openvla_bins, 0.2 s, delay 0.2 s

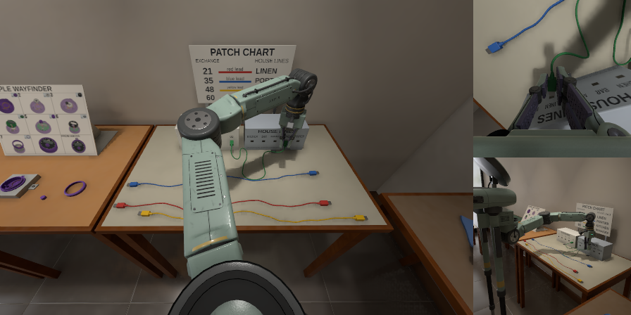R 203 -61 713, 0 71 70, -94 -25 25, 15. Base. Head 0 45. Camera 551, 0 -71 -70

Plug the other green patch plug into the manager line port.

121 131 136 128 113 113 0 128 128 128 128 128
